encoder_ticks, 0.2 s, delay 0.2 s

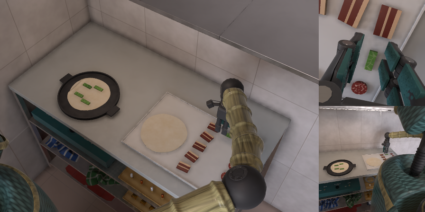R joints 112 40 53 81 -68 -72 -59, 872 -313 69, -1 0 -100, 100 2 -1, 35. Torso joints 553. Camera -17 -600 1340, 51 35 -78, 55 -83 -1
3326,2498,2650,2969,1273,1230,1376,35,553

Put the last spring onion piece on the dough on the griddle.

3309,2506,2637,2938,1271,1244,1338,35,553
